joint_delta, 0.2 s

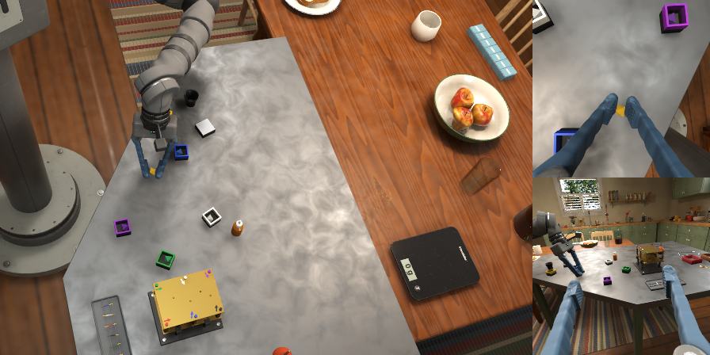R joints -11 29 25 124 124 -75 142, 455 -263 1031, 60 80 -7, 80 -59 11, 124. L joints 51 47 -60 120 90 -99 -128, 495 145 880, 26 -25 -93, -68 -74 0, 13. Camera 1018 -312 2192, -22 44 -87, 69 70 18

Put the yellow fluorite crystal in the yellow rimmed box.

L502500499501502498502496
